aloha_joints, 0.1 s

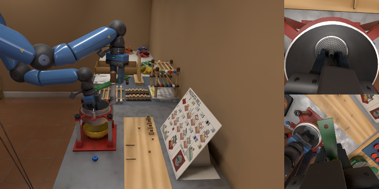R joints -20 51 63 0 -114 -25, 655 -9 359, 0 0 -100, 71 -71 0, 31. L joints -16 14 84 0 -86 0, 552 84 135, 20 -5 -98, -27 -96 0, 34. Torso joints 824. Base. Camera 553 -976 683, 21 90 -37, 98 -21 4
[-0.273, 0.244, 1.469, -0.002, -1.503, 0.003, 0.36, -0.347, 0.890, 1.094, -0.003, -1.986, -0.439, 0.33, 0.824, 0.000, 0.000, 0.000]

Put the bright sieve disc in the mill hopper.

[-0.274, 0.247, 1.556, -0.002, -1.591, 0.004, 0.36, -0.348, 0.891, 1.097, -0.005, -1.992, -0.439, 0.13, 0.825, 0.000, 0.000, 0.000]
